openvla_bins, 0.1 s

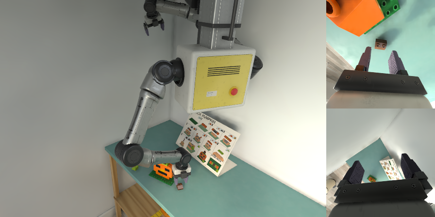R -54 -504 1336, 10 53 84, 92 -37 13, 94. L 99 407 1183, -2 90 44, 97 -10 24, 46. Base. Camera 947, 2 -90 -44

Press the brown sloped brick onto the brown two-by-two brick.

128 128 128 128 128 128 255 128 128 128 128 128 128 124 128 128 128
